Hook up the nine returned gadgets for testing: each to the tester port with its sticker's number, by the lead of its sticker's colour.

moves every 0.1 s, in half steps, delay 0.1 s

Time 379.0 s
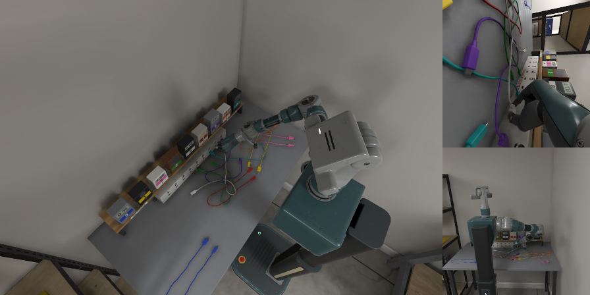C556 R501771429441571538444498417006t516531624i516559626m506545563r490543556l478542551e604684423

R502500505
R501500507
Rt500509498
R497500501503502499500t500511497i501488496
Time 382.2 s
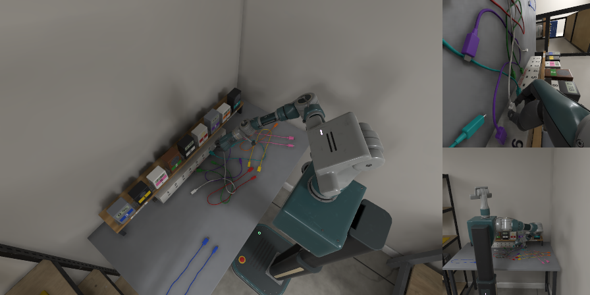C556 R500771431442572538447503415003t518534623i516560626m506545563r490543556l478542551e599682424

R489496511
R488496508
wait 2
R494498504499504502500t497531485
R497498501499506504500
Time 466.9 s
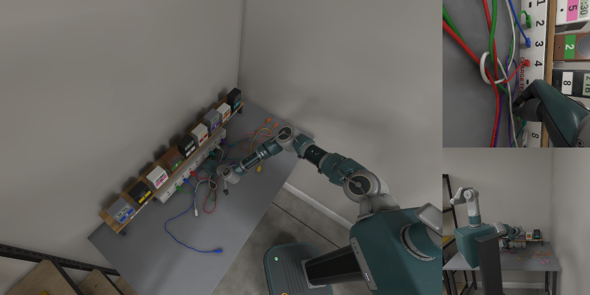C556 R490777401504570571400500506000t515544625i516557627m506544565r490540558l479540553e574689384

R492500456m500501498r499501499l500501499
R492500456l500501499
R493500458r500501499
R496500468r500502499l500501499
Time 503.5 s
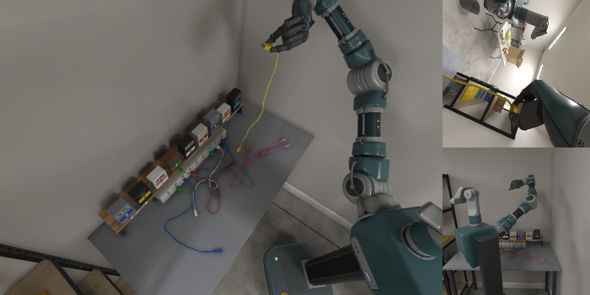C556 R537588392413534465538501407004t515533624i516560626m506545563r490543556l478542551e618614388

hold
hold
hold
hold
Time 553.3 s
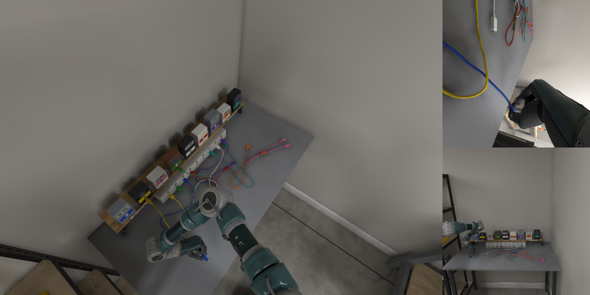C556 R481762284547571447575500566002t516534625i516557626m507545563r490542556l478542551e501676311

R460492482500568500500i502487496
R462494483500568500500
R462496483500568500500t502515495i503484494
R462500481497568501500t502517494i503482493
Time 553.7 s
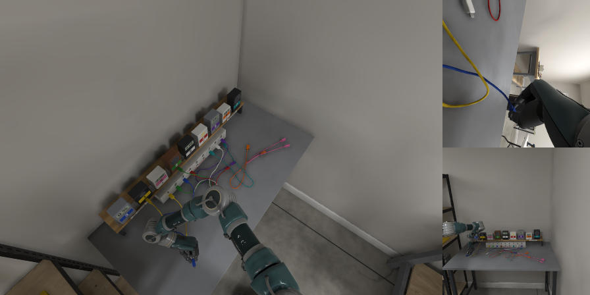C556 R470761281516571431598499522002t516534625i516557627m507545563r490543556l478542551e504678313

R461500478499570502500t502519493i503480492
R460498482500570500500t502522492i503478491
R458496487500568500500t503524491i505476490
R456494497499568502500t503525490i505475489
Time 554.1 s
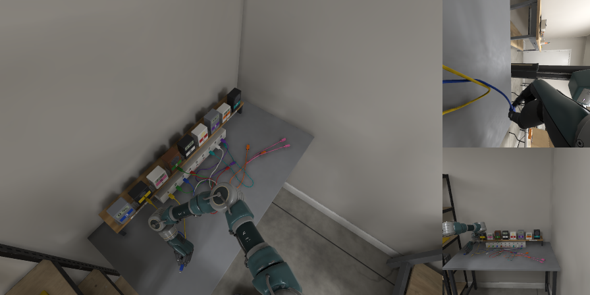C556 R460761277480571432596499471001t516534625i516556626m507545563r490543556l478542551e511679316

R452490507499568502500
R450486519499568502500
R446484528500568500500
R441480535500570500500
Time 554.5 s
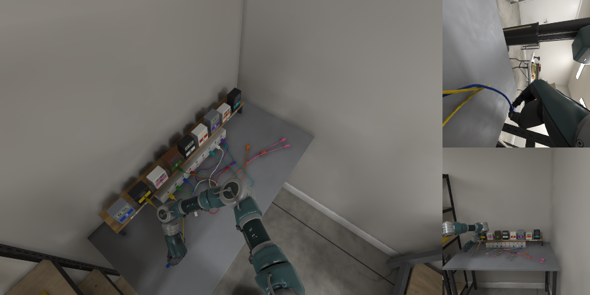C556 R448759281450571450570499428001t516535624i516556626m507545563r490543556l478542551e519677319

R439478538499570502500
R439478540499568502500
R438478542501568503500
R436478541502568501500
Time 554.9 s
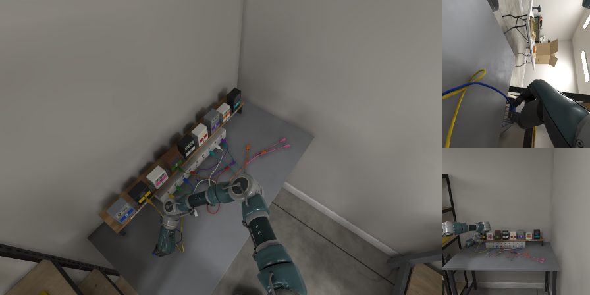C556 R433755291432571481526499403001t516535624i516556626m507545563r490543556l478542551e525675321

R434478541500568500500
R432476540502570501500
R433476538502568501500
R437478535502564501500
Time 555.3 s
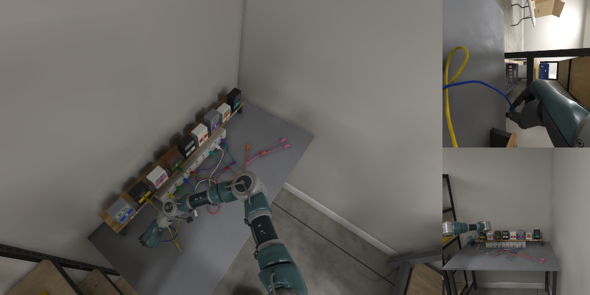C556 R419751303432572517475499403001t516535624i516556626m507545563r490543556l478542551e524672321

R441480530502556501500t502524491
R453482520501542503500
R471486514501528503500
R489492506502516501500t502521493i504478491
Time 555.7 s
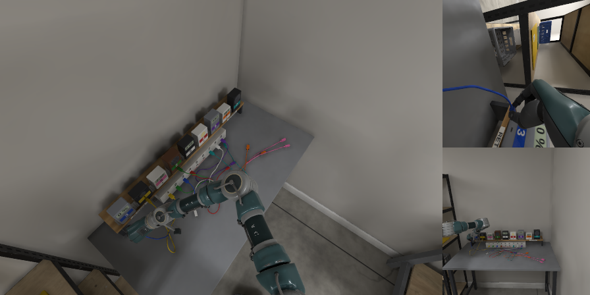C556 R408748310443571540442499419001t515535625i516556626m507545563r490543556l478542551e515665320

Rt501514495i503485494
R501496496t501512496i502487495
hold
hold
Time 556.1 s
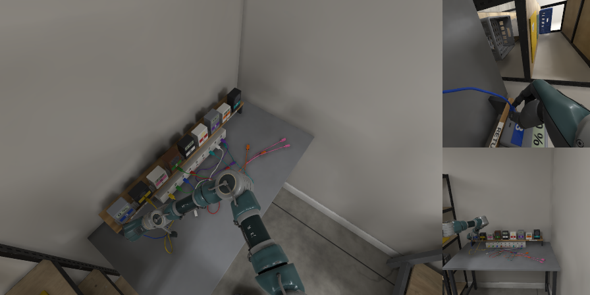C556 R407747311445571543438499422002t515534625i516556626m507545563r490543556l478542551e513663319

hold
hold
R504496495
hold
hold
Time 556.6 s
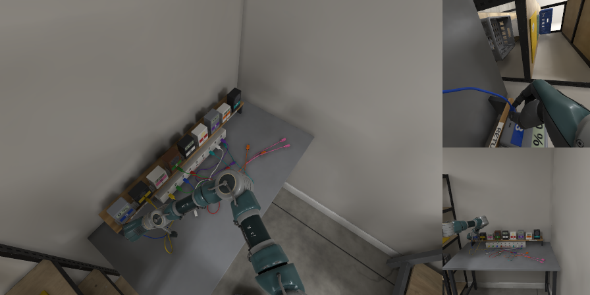C556 R407747311444571543438499422002t515534625i516556626m507545563r490543556l478542551e513663319

R501496496
hold
R502500501501496498500
R506506513500492496500i502488496
R506510522500490494500
R502510527500490494500t502512497
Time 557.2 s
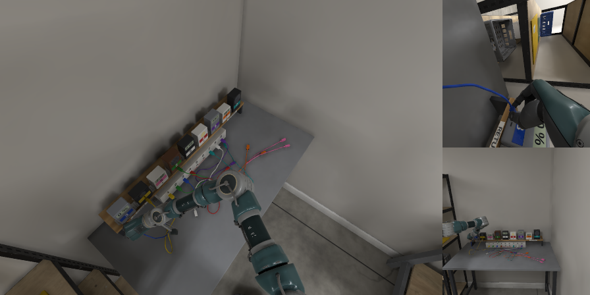C556 R408749314444573541442501419002t515534625i516557626m507545563r490543556l478542551e514665320

R497506523500492496500i502489496
R495502513
R494498504
hold
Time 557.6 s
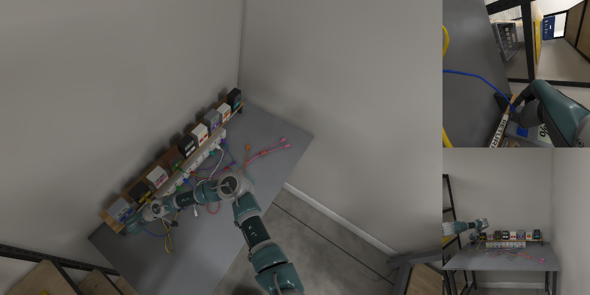C556 R406750318444574538445502417002t515534625i516557626m507545563r490543556l478542551e514668319

R501496496
hold
hold
R501496496501502503500
R500494496
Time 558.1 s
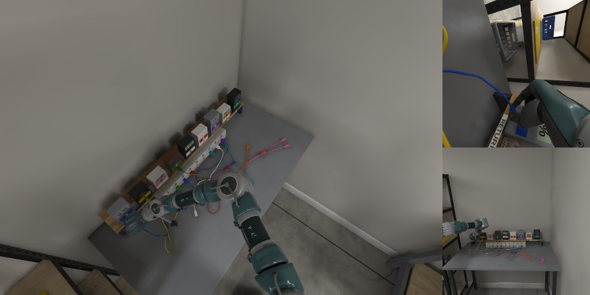C556 R406750318444573539444502417002t515534625i516557626m507545563r490543556l478542551e514668319

R499494497501502503500
R497496501
R501498503
R503498503
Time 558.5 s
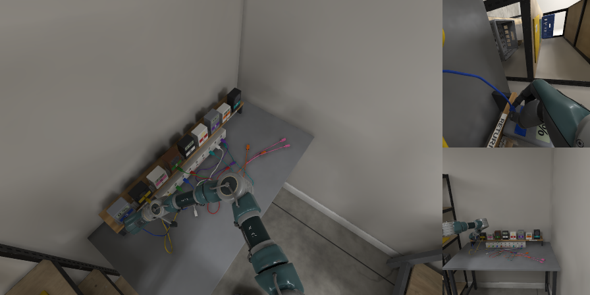C556 R406749318444573540444501417002t515534625i516557626m507545563r490543556l478542551e514669319

R506498502
R506498502
R500498500
R497498497
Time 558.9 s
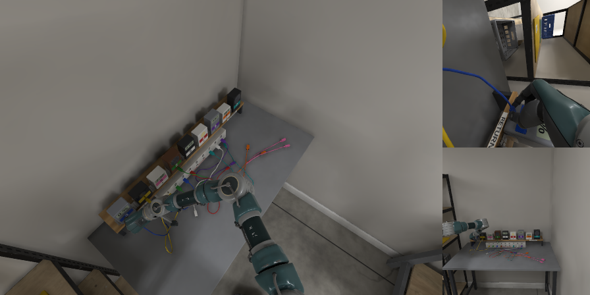C556 R406749319444573539444501417002t515534625i516557626m507545563r490543556l478542551e515669319

R496498494t502513496i502488496
R496498494502500501500t502515495i502486495
R499500497t501517494i502484494
R500498500t501518494i502482494
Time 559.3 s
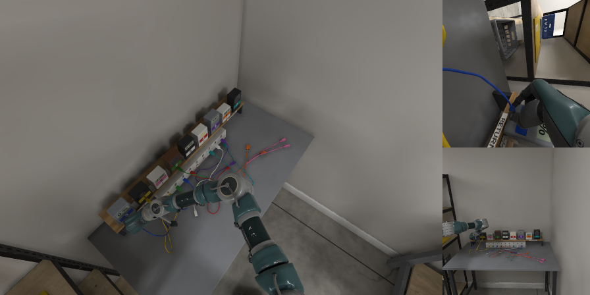C556 R406750318444572540444502417001t516534625i516557626m507545563r490543556l478542551e514669319

R503498503t501520493i503480493
R502498505t502521492i504478491
R500498504501498498500
R497494501
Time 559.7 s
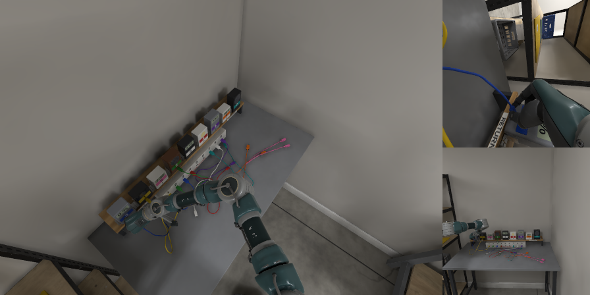C556 R406750319444573539445502417001t515535625i517556626m507545563r490543556l478542551e514670319

R496494499502500501500
hold
hold
R497496501t502525490i503475488
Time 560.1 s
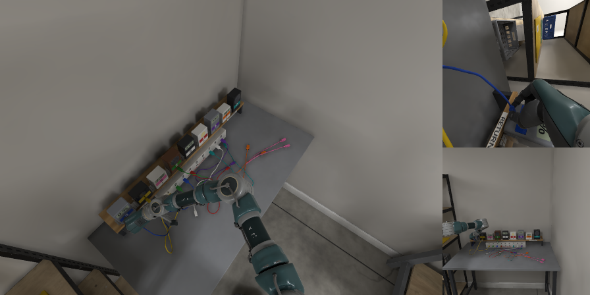C556 R406750319444572540445502417001t516535625i517556626m507545563r490543556l478542551e514669319

R496496505503498499500t504533484i505467482
R493496508t504534483i505466481
R492492510499498502500i506466481
R494492510496496505500t504534484
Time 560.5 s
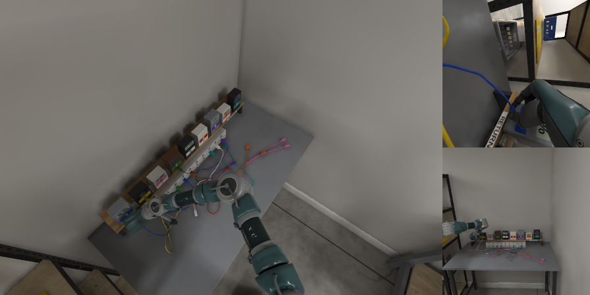C556 R406749319443573538446503416000t516535624i517556626m507545563r490543556l478542551e513670319

R492496510504496500500
R489500511514498491500
R487494510516500491500
R489492511
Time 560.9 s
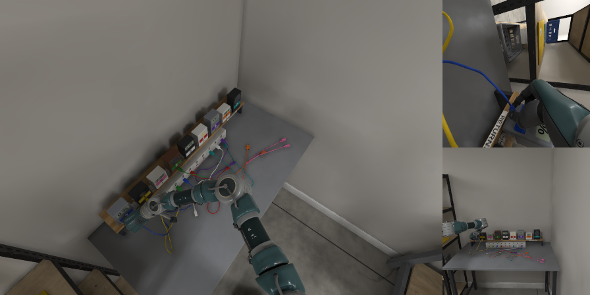C556 R405749320445573541449510414000t517535624i516556626m507545563r490543556l478542551e511667318

R491496512493502508500
R492502514483502515500
R495500517489502511500
R492494514500502504500
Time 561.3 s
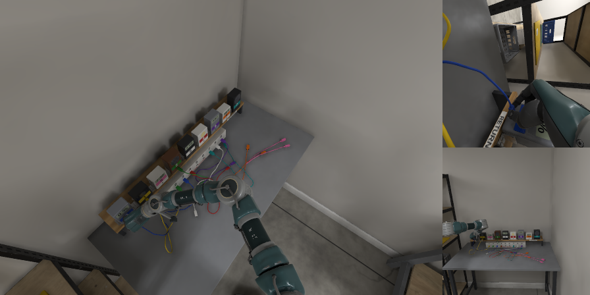C556 R405749320441573535449500414000t518535624i516556626m507545563r490543556l478542551e514672318

R489494511510502496500
R487500510516502491500
R488498513510502497500t500534484
R490496515499502504500
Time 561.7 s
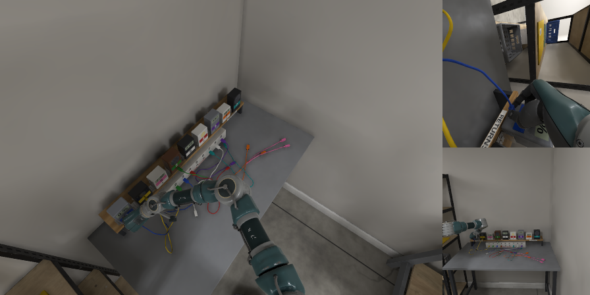C556 R405749320444573539450507414000t519535624i516556626m507545563r490543556l478542551e511669318

hold
hold
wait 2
R490500513
R490500515501504503500
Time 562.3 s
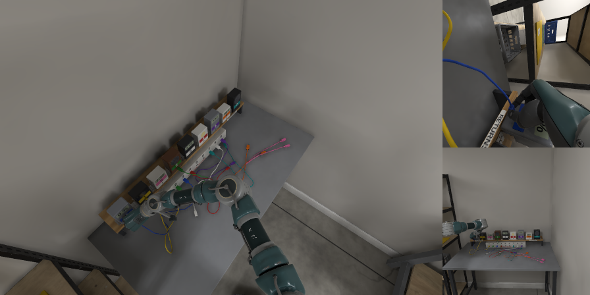C556 R405749320443573537450505414000t519535624i516557626m507545563r490543556l478542551e512670318

R490500515498504506500
R489500517497504507500
R488502514504502500500
R487500512514502493500
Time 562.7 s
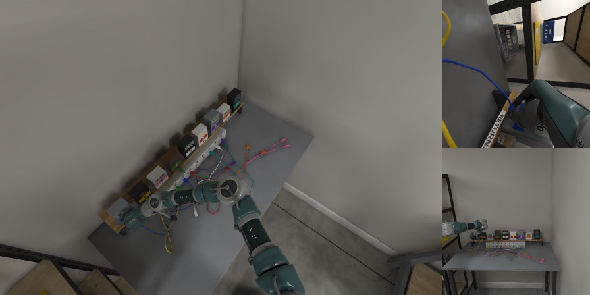C556 R405749321442573536449502414000t519536624i516557626m507545563r490543556l478542551e512671318

R486496514504502500500
R489496517492504510500
R497506512499502502500
R496504509516502491500t502533484
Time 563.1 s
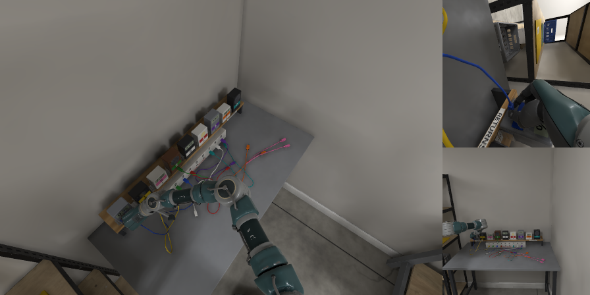C556 R403749322442573536449502414000t517536624i516557626m507545563r490543556l478542551e512672318

R494498510516502491500
R494494515505502498500
R495498517493502508500
R497502518485504516500
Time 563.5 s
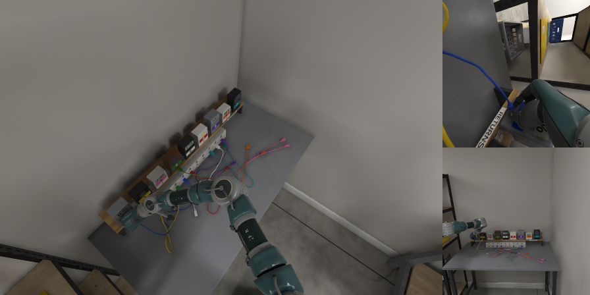C556 R403749322445573540450509414000t518536624i516557626m507545563r490543556l478542551e510670317

R497500518493504508500
R493498517505502498500
R491498516510502497500
R493500517
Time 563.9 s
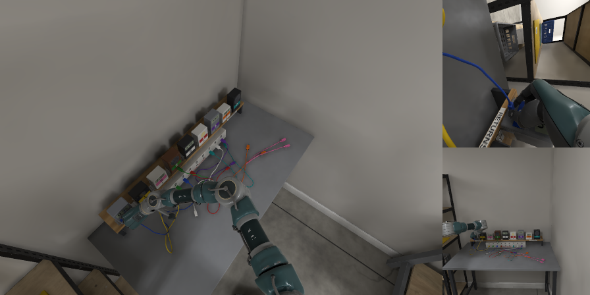C556 R403749322443573537450504414000t517537624i516558626m507545563r490543556l478542551e511672317

hold
Rt503532484i507464480
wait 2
R493498512
R490498509t501531485i507463480
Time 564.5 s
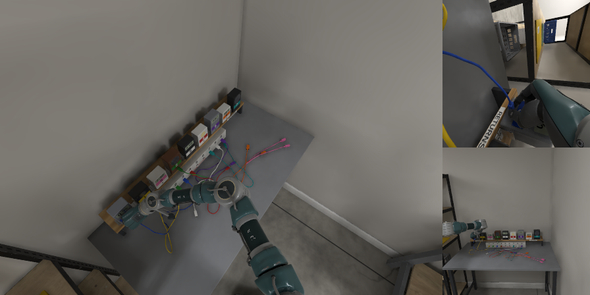C556 R403748322442573537450504414000t518537624i516558627m507545563r490543556l478542551e511672317

R490498509
R492498510
R494498504502504501500
R498496499499506502500
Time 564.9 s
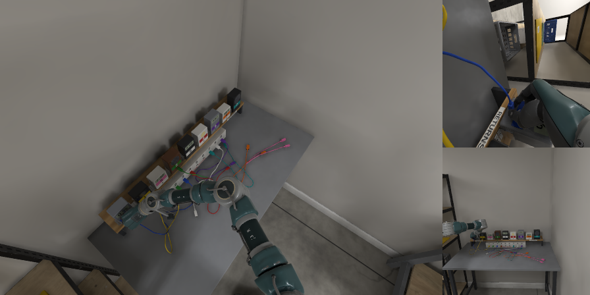C556 R402748322443573538449504414000t518537624i516558627m507545563r490543556l478542551e511671317

R501496498
R501496496499504502500
hold
hold
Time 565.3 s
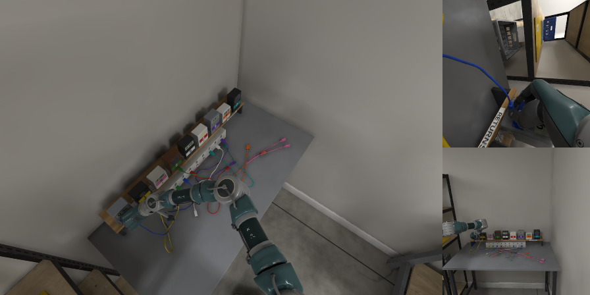C556 R403749322444573538447503415000t518537624i516558626m507545563r490543556l478542551e511670318

Rt500525489i505472487
Rt500509497i502490497
Rt500499500i500501500
Rt500499500
Rt499499500i499501500
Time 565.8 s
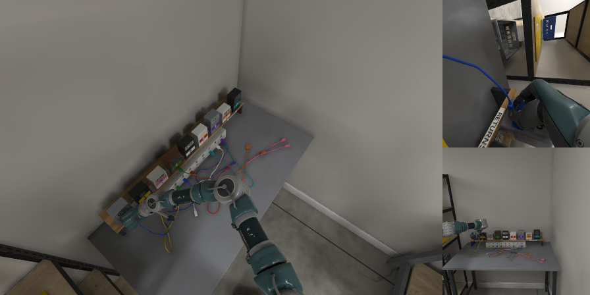C556 R402748322443573539446503416002t518535624i516560627m507545563r490543556l478542551e511670318

Rt499498500i499502500
Rt499496500i499505499m500500502r500499501l500499501
Rt498496500i499503499r500497503l500500503
Rt498499500i500501499m500499507r500498506l500499504
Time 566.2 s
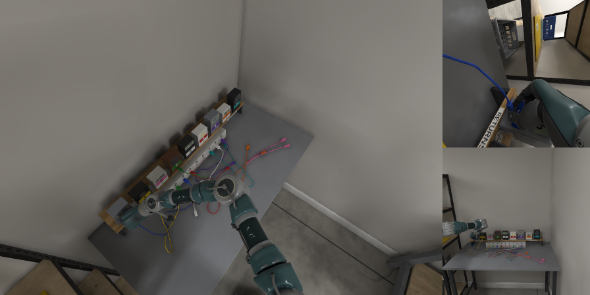C556 R402748322443573539446503416007t517532624i515562626m507545564r490542557l478541552e511670318

Rt498501500m500499504l501498506
R504498495i500499500m499499507r500500503
R508500490499502502500i500499500m499500505r500500502l500500502
R513502484499506504500m500500505r500500502l500500502
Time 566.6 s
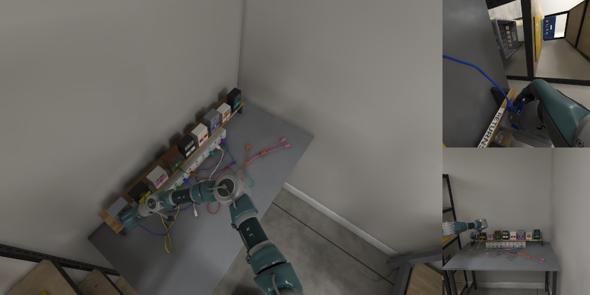C556 R402748322443573539446503416006t515532624i515563626m506543571r490540562l478540558e512670318

R518506477500508504500r500500502
R521508474500510504500m500500501r500500502
R519506473500510504500r500500502
R517504479501508503500
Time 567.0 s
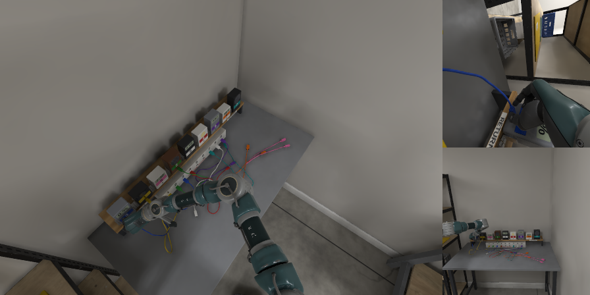C556 R406750317444571542441501419006t515531625i515562626m506543574r490540565l478540559e515669319

R510502487
R505498493500502500500
hold
hold
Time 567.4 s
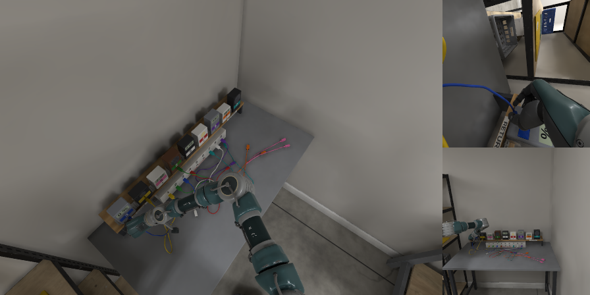C556 R408751316445571544439501421006t515532624i515562626m506543574r490540566l478540559e515668319

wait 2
Rt500505500i501494500
hold
Rt500505500i501494500
Rt500505500i501494500
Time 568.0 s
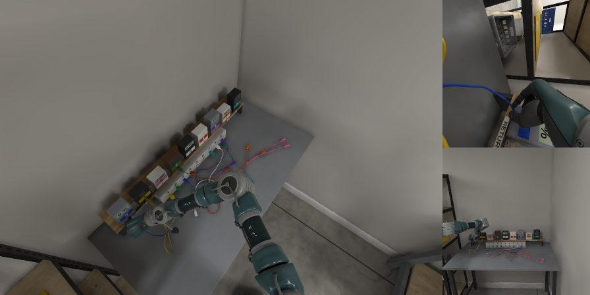C556 R408751316445571544439501421000t515536625i516556626m506543574r490540566l478540559e515668319

R501496498t499500500i501494500
R497496503t500509497i501490496m500500499
R494494509t502521492i503479491m500500497r500500497l501500498
R493494512t503532486i505471485
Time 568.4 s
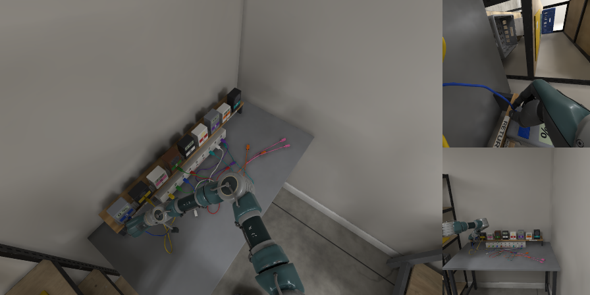C556 R407751316445571543439501421000t516537624i517553625m506543573r490540565l478540559e515668319

R492494514t504535483i507467481m500500497r500500497l501500497
R490494515i506467481m500500497r500500497
R488492513499502504500m500500497r500500497l500500498
R488490514495502507500m500500497r500500497l500500498
